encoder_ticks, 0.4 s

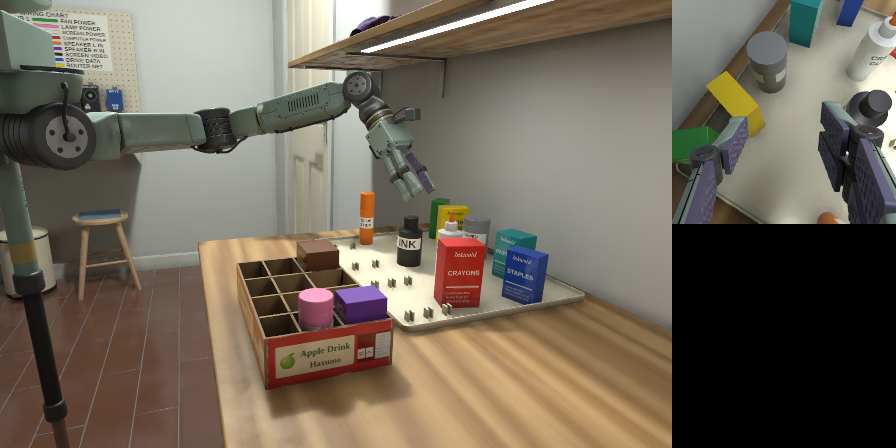R joints -47 88 74 81 78 69 25, 891 -53 931, 34 -54 -77, -84 -54 1, 58. Torso joints 612. Base. Camera 495 -831 1082, 26 93 -26, 96 -27 2
1511,3050,2893,2972,2934,2829,2329,58,612,0,0,2048

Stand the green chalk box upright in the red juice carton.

1576,3067,2896,2778,2946,2820,2372,58,612,0,0,2048
